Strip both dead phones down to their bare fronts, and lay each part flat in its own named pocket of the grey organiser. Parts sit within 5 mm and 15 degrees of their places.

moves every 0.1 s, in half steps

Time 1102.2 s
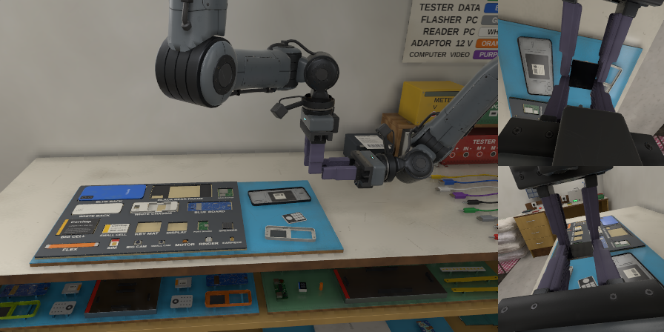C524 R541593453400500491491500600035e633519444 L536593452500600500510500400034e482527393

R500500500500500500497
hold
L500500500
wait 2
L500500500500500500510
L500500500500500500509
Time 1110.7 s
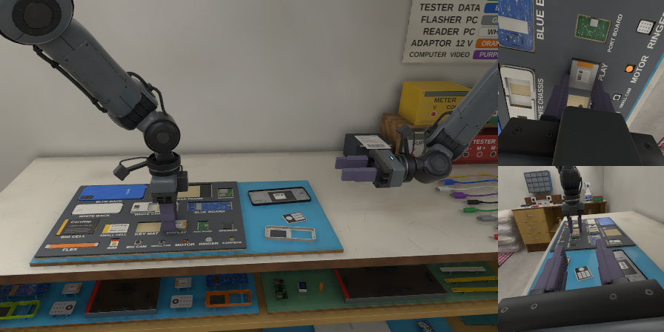C524 R552593454400499490490495599041e639517447 L457621436501600500510500400034e430503381

R502500501477500497500
R500500500
hold
hold
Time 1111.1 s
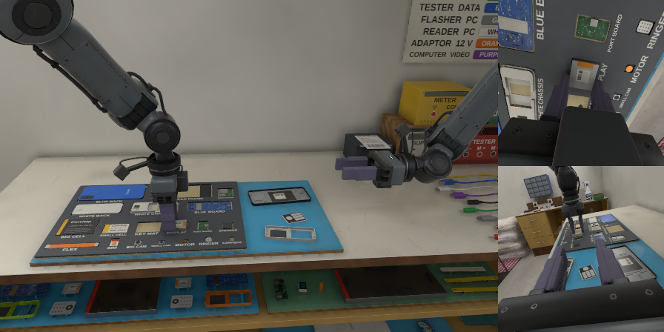C524 R552593454400500490490500600041e639517446 L457621436501600500510500400034e430503381

hold
L501502498
L501504498500498500500
hold
L500502500500500500510
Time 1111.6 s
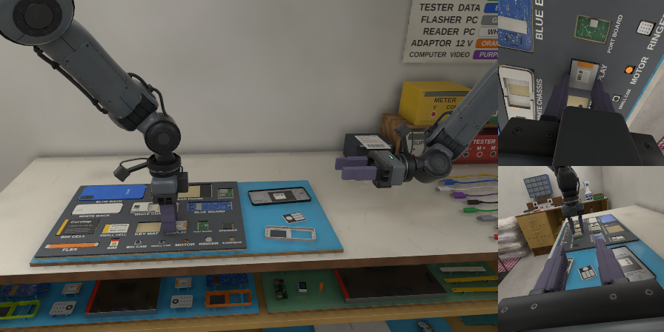C524 R552593454400500490490500600041e639517446 L457622435501600500510500401034e430503381

L500502500500500500506
hold
hold
hold
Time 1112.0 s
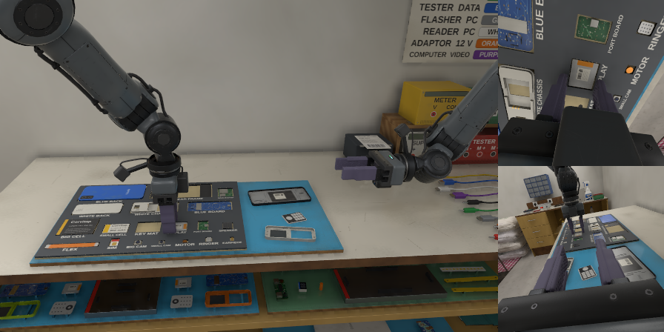C524 R552593454400500490490500600041e639517446 L457622436501600500510500401039e430504381

hold
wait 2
L504490500
L513482501
L532484507500496500500
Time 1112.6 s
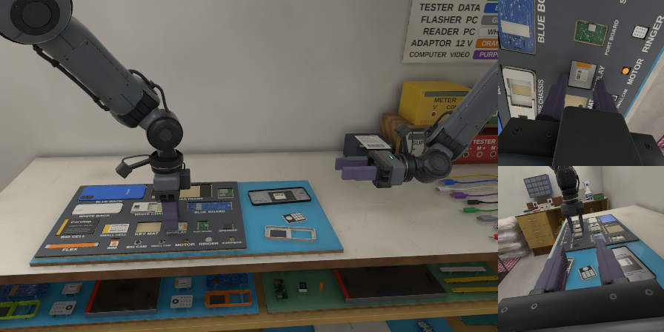C524 R552593454400500490490500600041e639517446 L459620436501600500511500401040e430503381

L556490511500494500507
L583494516500492500500
L598498520500488500500
L604502520499488502500
